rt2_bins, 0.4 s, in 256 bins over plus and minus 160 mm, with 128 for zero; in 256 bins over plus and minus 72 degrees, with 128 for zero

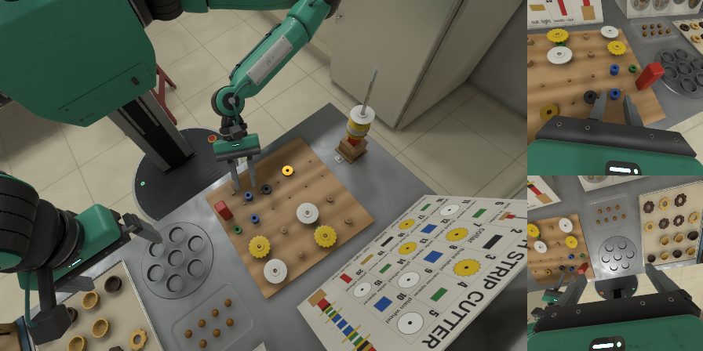R 603 -92 1047, 0 0 -100, 0 -100 0, 110. L 503 156 813, 66 -34 -67, -45 -89 0, 31. Camera 816 95 1457, -42 15 -90, 57 81 -13

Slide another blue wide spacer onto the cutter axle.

0 128 128 128 128 128 128 0 128 128 127 128 128 128 182
